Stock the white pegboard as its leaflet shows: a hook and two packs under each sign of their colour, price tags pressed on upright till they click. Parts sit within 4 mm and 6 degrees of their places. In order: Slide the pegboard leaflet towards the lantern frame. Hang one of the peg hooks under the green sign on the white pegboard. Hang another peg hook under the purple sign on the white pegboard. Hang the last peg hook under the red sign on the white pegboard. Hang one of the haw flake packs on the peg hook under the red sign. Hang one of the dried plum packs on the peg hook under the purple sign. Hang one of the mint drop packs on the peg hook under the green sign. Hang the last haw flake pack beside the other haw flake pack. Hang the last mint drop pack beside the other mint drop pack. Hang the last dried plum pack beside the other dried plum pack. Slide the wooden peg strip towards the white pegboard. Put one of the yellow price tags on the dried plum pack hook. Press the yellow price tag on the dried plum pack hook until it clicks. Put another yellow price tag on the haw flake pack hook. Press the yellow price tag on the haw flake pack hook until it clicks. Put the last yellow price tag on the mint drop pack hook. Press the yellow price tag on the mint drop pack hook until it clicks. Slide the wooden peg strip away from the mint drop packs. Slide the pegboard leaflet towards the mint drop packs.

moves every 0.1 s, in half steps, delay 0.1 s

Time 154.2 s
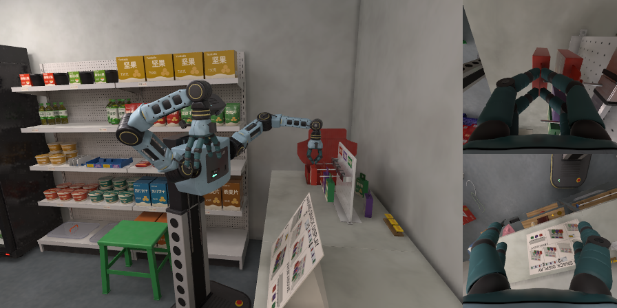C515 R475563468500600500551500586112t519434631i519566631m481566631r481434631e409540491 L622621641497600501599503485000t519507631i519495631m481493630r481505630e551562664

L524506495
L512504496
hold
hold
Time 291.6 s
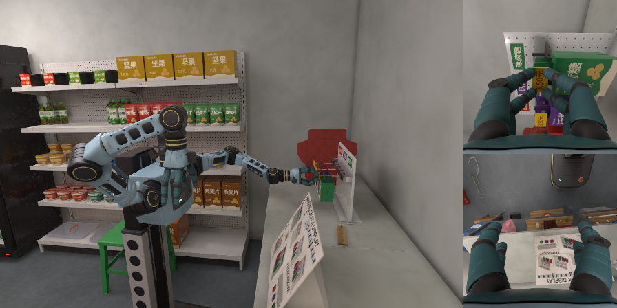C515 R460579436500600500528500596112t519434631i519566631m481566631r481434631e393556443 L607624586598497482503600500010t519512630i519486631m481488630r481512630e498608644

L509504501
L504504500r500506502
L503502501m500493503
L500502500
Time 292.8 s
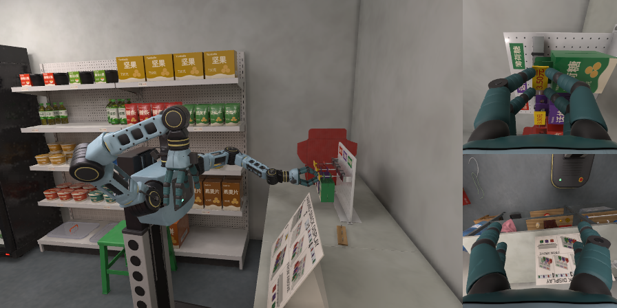C515 R462580436500600500528500596112t519434631i519566631m481566631r481434631e392556443 L606625586598497482503600500013t518515632i519486631m481486631r481515631e497609646

Lt500511500i500488500m500488500r500511500
hold
hold
hold
hold
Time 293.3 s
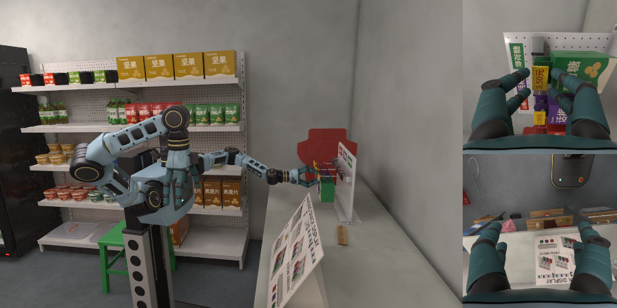C515 R462580436500600500528500596112t519434631i519566631m481566631r481434631e392556443 L606625586598497482503600500033t518525632i519476631m481476631r481524631e497609646

hold
L502498499
L508498499
L514498497
L516498498
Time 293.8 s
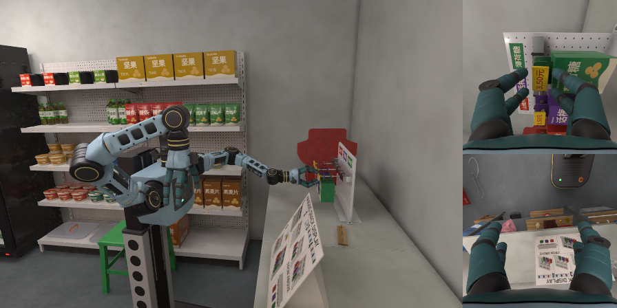C515 R462580436500600500528500596112t519434631i519566631m481566631r481434631e392556443 L607625586598497482503600500035t518526632i519474631m481474631r481526631e497609645

L512498497
hold
hold
hold
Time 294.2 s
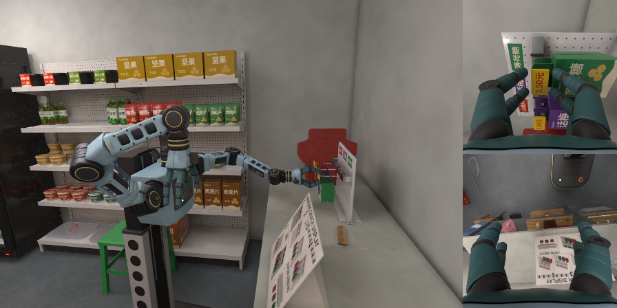C515 R462580436500600500528500596112t519434631i519566631m481566631r481434631e392556443 L609625585598497482503600500035t518526632i519474631m481474631r481526631e499609644

Lt500494500i500505500m500505500r500495500
hold
Lt500494500i500505500m500505500r500495500
Li500505500m500505500r500495500
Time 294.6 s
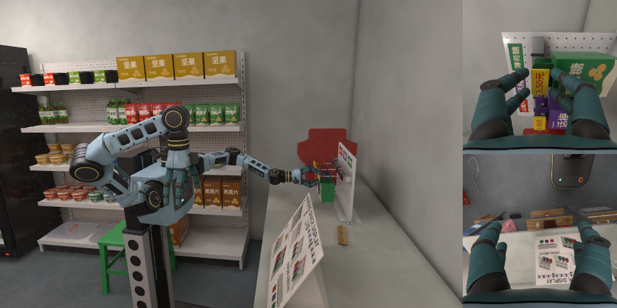C515 R462580436500600500528500596112t519434631i519566631m481566631r481434631e392556443 L609625585598497482503600500029t518522632i519477631m481477631r481523631e499609644

Lt500499499i500505500m500502500r500495500
Li500501500m500499500r500498500
Lt500490497i500512496m500512496r500488496
Lt500482493i500523489m500524490r500476489
Lt500477490i500532483m500533484r500468483
hold
L494498500i500531484r500470485
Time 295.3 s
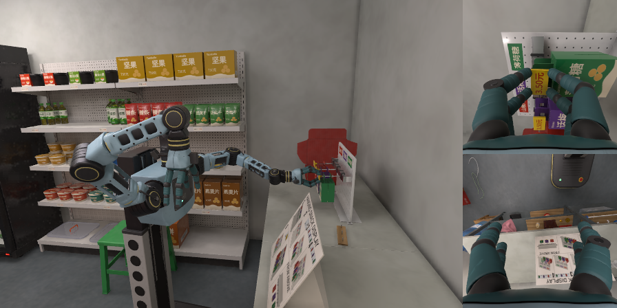C515 R462580436500600500528500596112t519434631i519566631m481566631r481434631e392556443 L610625585598497482503600500022t518519630i519481631m481480631r481518631e499609644

L492498501
hold
L492498501
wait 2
Lt500489496i500517494m500517494r500484494
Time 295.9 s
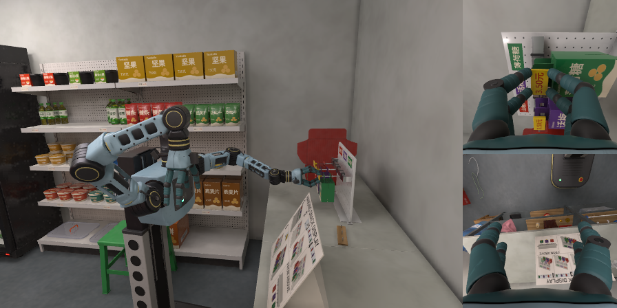C515 R462580436500600500528500596112t519434631i519566631m481566631r481434631e392556443 L609625585598497482504600500022t518519630i519481631m481480631r481518631e498609644

Lt500501500i500501500m500500499r500499500
Lt500502500i500498500m500498500r500502500
Lt500504500i500496500m500496500r500504500
Lt500507500i500493499m500493500r500508499
Lt500507500i500493500r500508500
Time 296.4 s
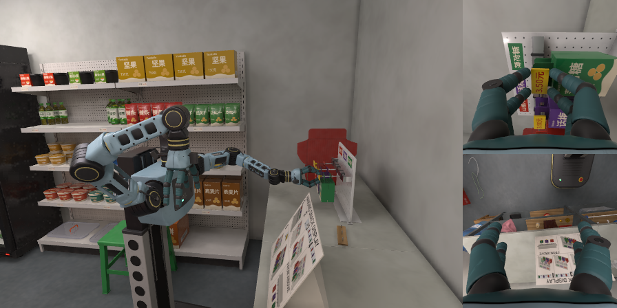C515 R462580436500600500528500596112t519434631i519566631m481566631r481434631e392556443 L609625585598496482503600500029t518522631i519478631m481477631r481521631e498609644

Lt500505500i500495500m500496500r500506500
hold
Lr500501500
hold
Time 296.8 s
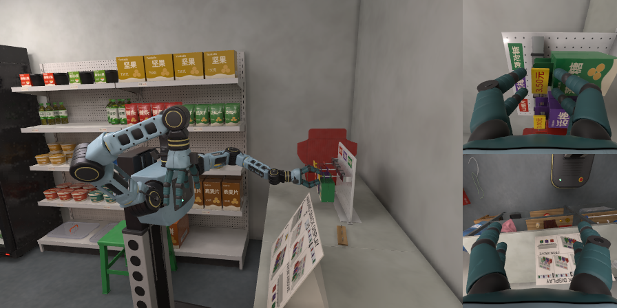C515 R462580436500600500528500596112t519434631i519566631m481566631r481434631e393556443 L609625585598497482503600500040t518528631i519472631m481472631r481528631e498609644

hold
L470498506t500510500i500490500m500490500r500510500
L440496512500502500500e466494533
L402488518501510502500e430492561
L377478526502520504500
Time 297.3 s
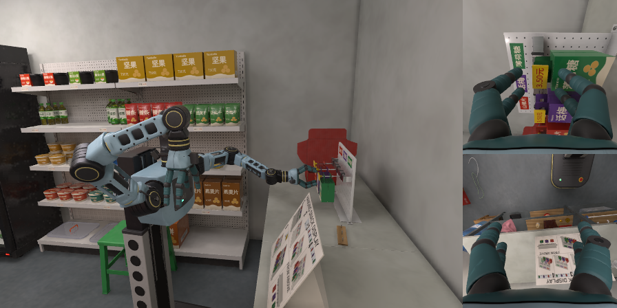C515 R462580436500600500528500596112t519434631i519566631m481566631r481434631e392556443 L603625586598497481503600500056t518537631i519465631m481465631r481535631e496609647

L363474541505540511500
L361478552509556516500
L382484555514558518500
L406486549515552516500
